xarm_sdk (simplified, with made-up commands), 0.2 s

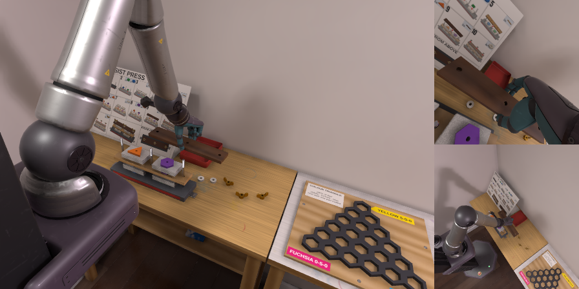R 506 -6 151, 0 -4 -100, 100 -2 1, 50, tips 16 21 124, 23 86 125, 6 86 125, -10 43 56, -22 42 51. Base. Camera -204 -398 700, 77 30 -56, 41 -91 8
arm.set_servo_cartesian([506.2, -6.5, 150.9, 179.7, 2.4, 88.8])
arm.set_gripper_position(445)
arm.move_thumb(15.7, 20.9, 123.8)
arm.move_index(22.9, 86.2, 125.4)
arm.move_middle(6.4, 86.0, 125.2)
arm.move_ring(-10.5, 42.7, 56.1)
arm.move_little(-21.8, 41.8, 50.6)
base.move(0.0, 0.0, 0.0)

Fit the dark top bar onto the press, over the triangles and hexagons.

arm.set_servo_cartesian([462.4, 46.7, 176.3, 180.1, 3.0, 89.3])
arm.set_gripper_position(312)
arm.move_thumb(17.9, 46.5, 116.1)
arm.move_index(22.3, 72.5, 124.5)
arm.move_middle(5.6, 72.6, 123.1)
arm.move_ring(-10.8, 43.0, 56.1)
arm.move_little(-21.4, 41.8, 50.5)
base.move(-0.1, 0.1, 0.0)
